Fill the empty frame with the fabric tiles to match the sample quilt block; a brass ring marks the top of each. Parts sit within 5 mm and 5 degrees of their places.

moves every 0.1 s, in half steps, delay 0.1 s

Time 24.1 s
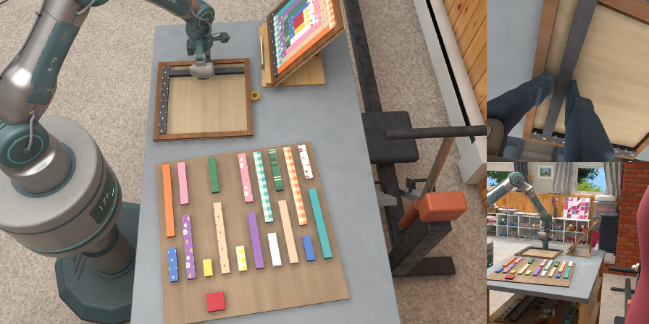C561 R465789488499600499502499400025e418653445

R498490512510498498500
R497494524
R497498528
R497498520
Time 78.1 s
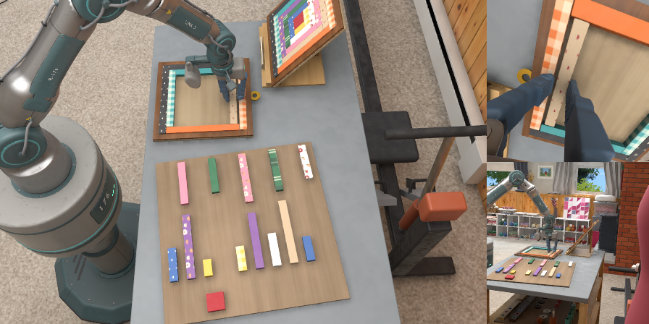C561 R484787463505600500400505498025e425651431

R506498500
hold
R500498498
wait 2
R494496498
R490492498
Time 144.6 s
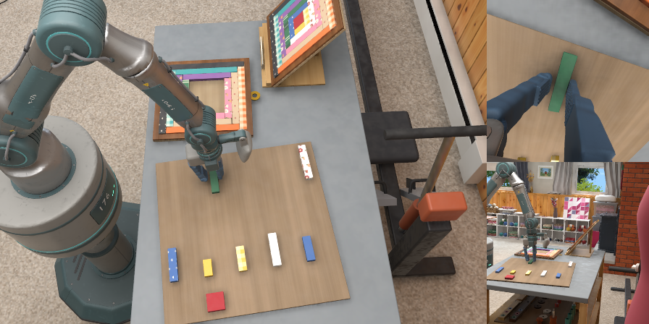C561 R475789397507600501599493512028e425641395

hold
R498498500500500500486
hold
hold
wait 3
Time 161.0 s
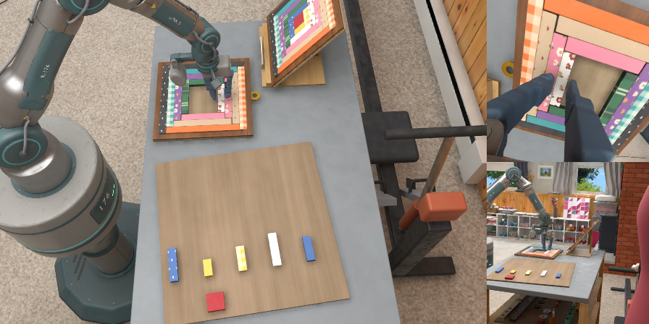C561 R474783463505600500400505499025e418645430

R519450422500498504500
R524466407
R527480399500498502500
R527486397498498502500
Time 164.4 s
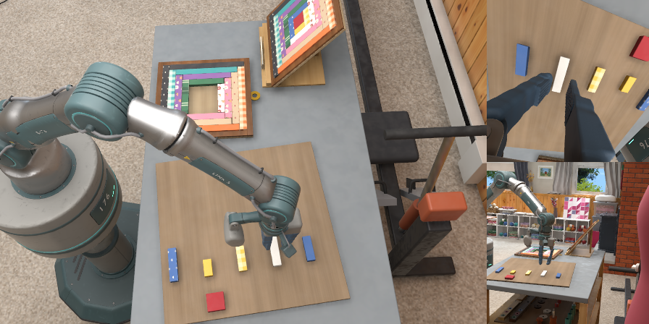C561 R508774341493600499401493489028e437658367

R500536504
R500546504
R500544502
R498538502
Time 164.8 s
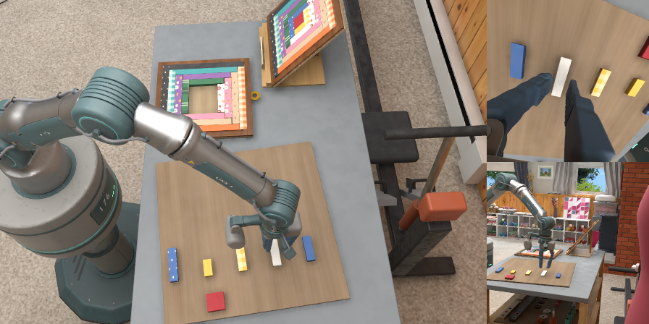C561 R509781341493600499401493489028e439661367

R498532502
R500522502
R500514502
hold
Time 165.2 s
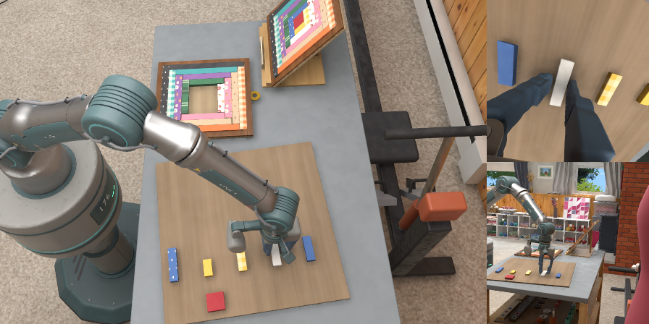C561 R509788341493600499401493489028e442665366

R500498500
hold
hold
R498498502500500500487
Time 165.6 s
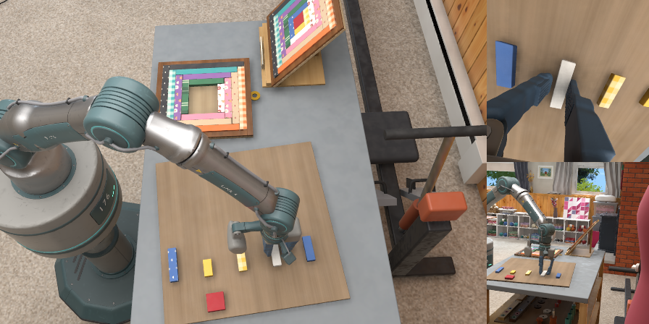C561 R509789341493600499401493489028e442666366

hold
hold
hold
hold
hold
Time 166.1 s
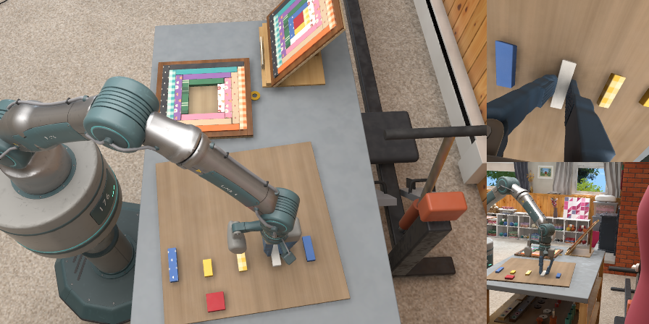C561 R509789341493600499401493489020e442666366

R498494502500500500493
R498478502500500500504
R495460506500502500500
R486452533500510500500
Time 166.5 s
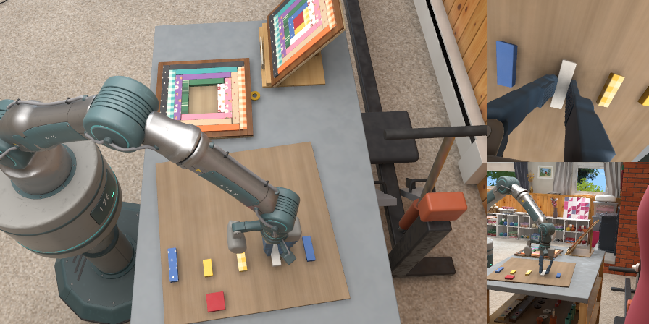C561 R509788341493600500401493489020e442665366

R475458562500522500500
R467472586500532500500
R461484597500538500500
R459492599502540500500
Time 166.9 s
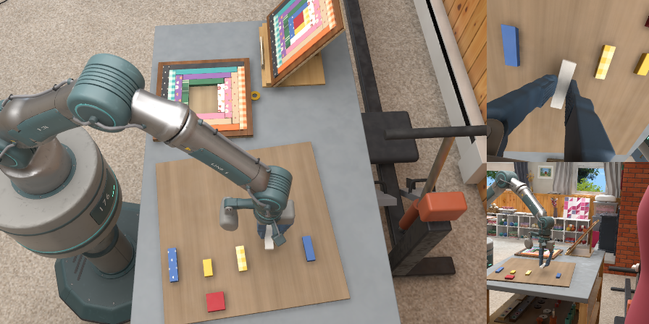C561 R505780352494600500400494504020e437656372

R461496599502540500500
R462498599502540502500
R461498602502538501500
R459498601503538501500
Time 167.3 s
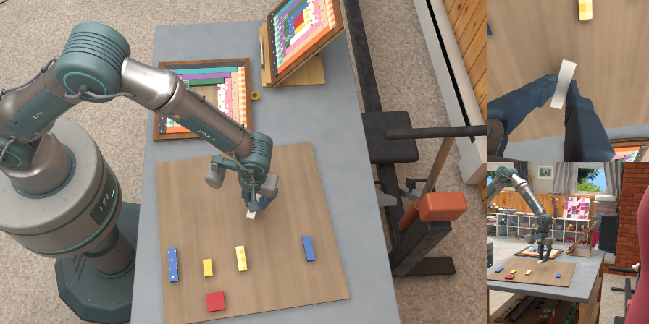C561 R497779374494600502406494534020e432648383

R460498600502540499500
R461498599502540499500
R460498598503540501500
R461496598503540500500
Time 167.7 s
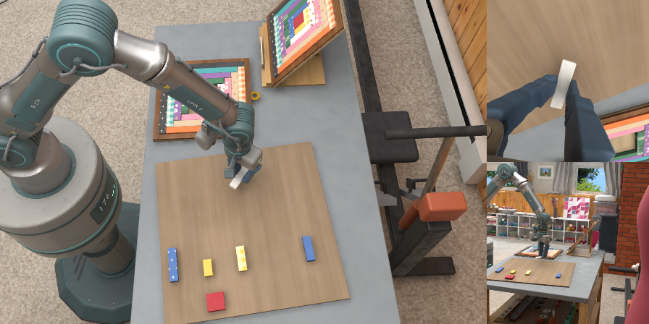C561 R488779395495600503420494560020e428644393

R461496599503540500500
R460498599501540499500
R461498598503540500500
R461498598503540500500
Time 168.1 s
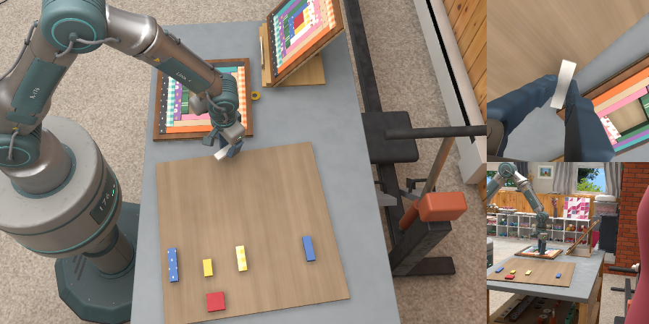C561 R480779417497600504441494581020e423640404

R462496599502538501500
R460496599502538501500
R461498599503540499500
R462498595503540499500
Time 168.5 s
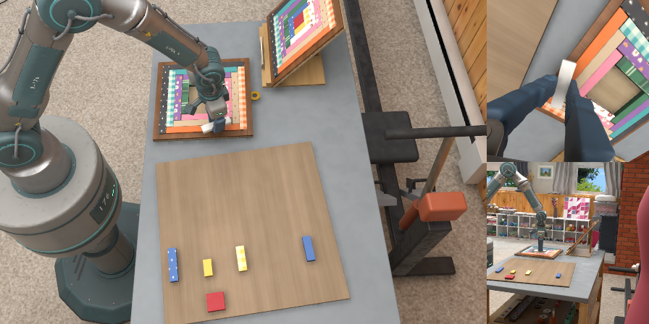C561 R472779438498600505468495594020e419639415

R464498590502536501500
R470500576502528500500
R477504560502522500500
R485510537504512500500
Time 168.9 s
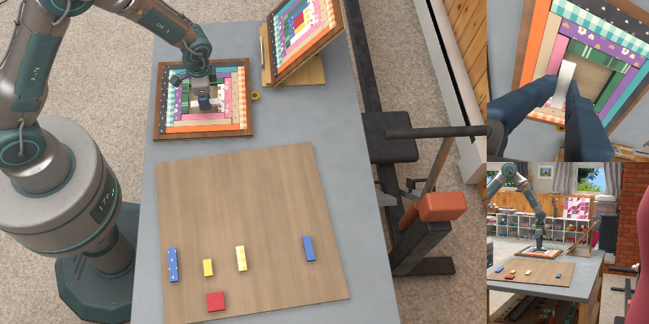C561 R465780457500600505493495600020e414639425

R491514518502504500500
R496510504
hold
hold
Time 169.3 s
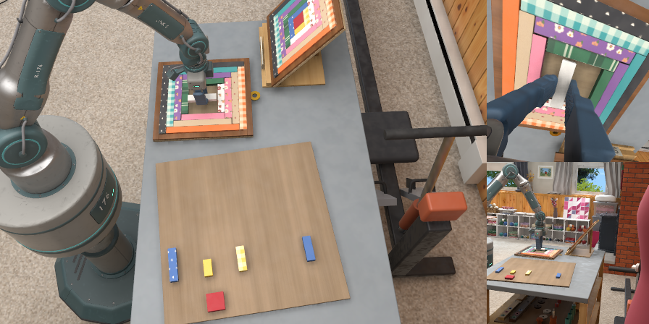C561 R463782462500600506499494600020e415641428

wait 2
R498498498
R498498496
hold
R498496496
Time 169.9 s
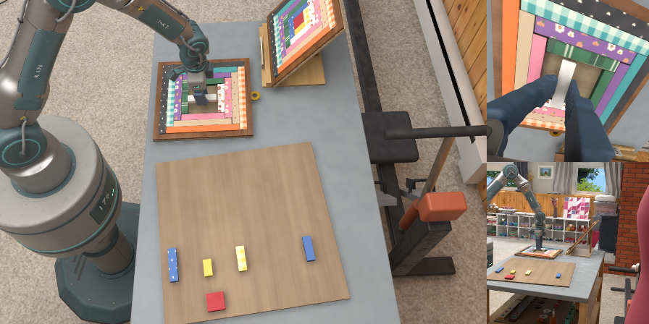C561 R463783462500600506499494600020e415641428

hold
hold
R498506492496500492500
R500514486492500486500
R498514490
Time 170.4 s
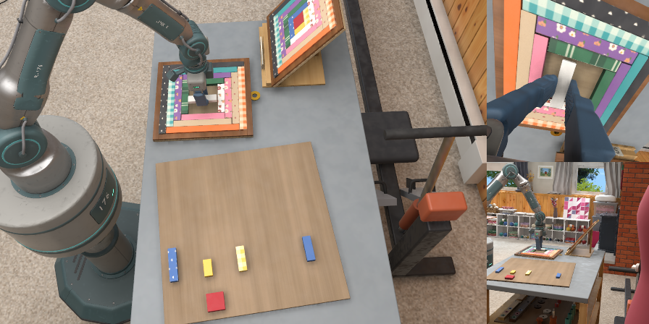C561 R463783461502600505499495600020e415641428

R498510496498500496500
R496506498
R496504498500500502500
R496510498500500508500
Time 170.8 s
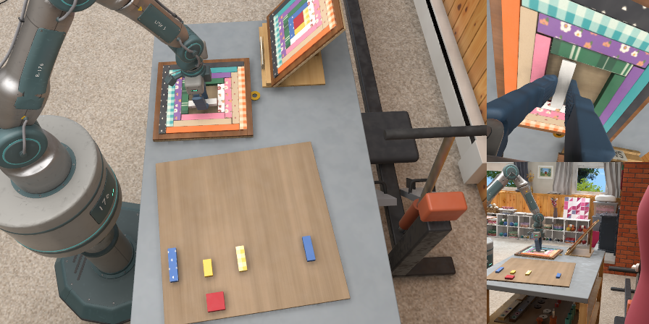C561 R463786460506600502499498600020e415642430

R498514498500500512510
R498510500502500510506
hold
R496498498500500500500
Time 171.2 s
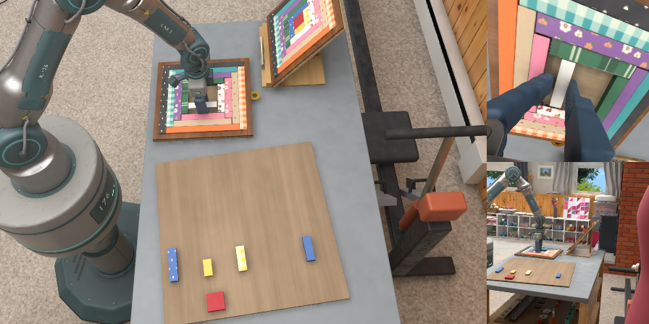C561 R463789460500600502499498600027e418645430

hold
R498494498492500500500
R498488496486502500500
R498490486488500498500
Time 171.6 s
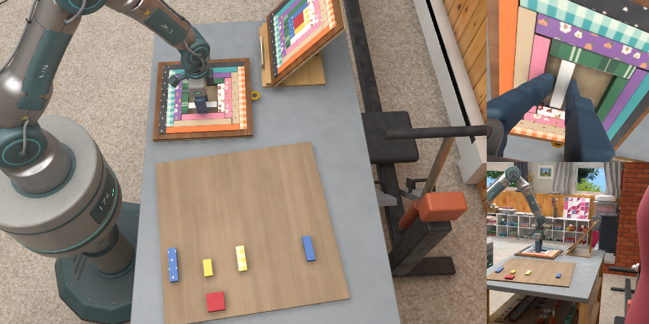C561 R463789460499600500499500600026e418645431

R498494474
R498496472
R498496478
R498498486
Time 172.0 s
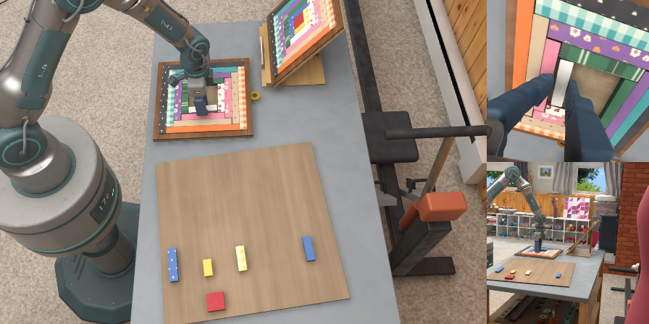C561 R463787456500600495499505600026e417644430

R498498492
hold
hold
R498496500
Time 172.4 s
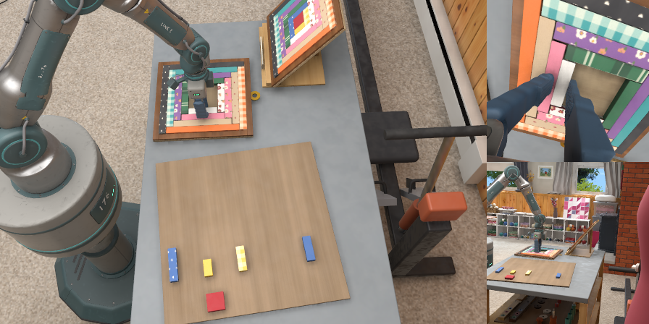C561 R463788454500600495499505600026e418644429

R498490504
R498474504500502500500
R498456496500504500503
R494442468502514500500
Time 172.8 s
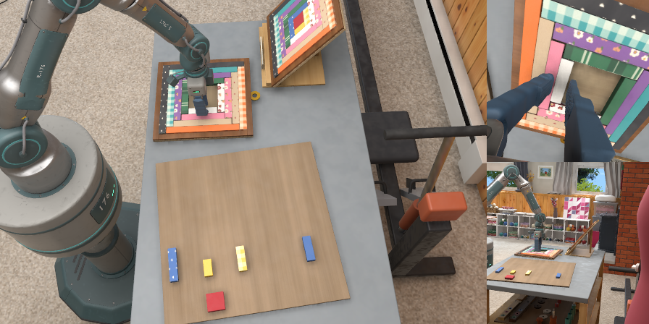C561 R463784455500600495500505600026e416643429

R490438438502524500500
R487450412502532500500
R487468399502536500500
R488482393502538500500
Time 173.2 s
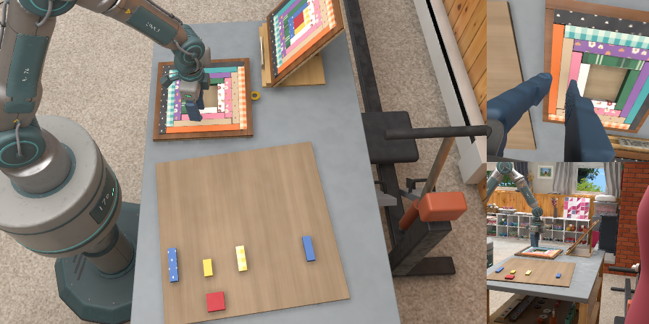C561 R461773441499600497519503598029e409634419

R486488390502538500500
R486492389502538499500
R486496388501538497500
R486498388501538497500
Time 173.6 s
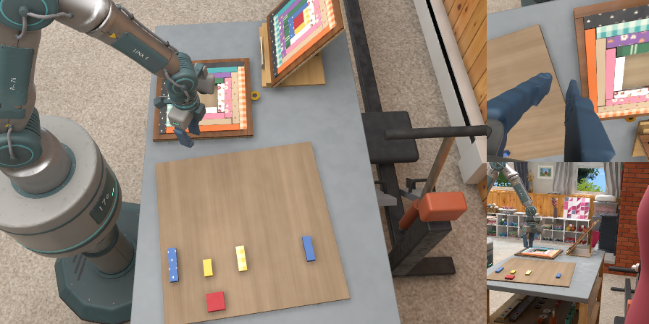C561 R459771418499600500546500589029e405629406

R487498389502538499500
R487500387500536500500
R486500388499536498500
R487498390500538497500
